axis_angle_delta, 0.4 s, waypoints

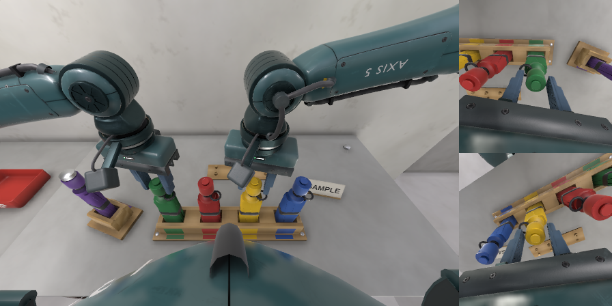R 306 -51 208, 0 0 -100, 22 97 0, 42. L 307 148 207, 0 0 -100, 21 98 0, 41. Base. Head 0 45. Camera 111 0 498, 71 0 -71, 0 -100 0

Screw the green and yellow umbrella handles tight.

right position: -0.1 0.0 0.0; rotation: 0.00 0.00 1.00 56.2
left position: 0.1 -0.1 0.0; rotation: 0.00 0.00 1.00 56.1
base: 0.0 0.0 0.0
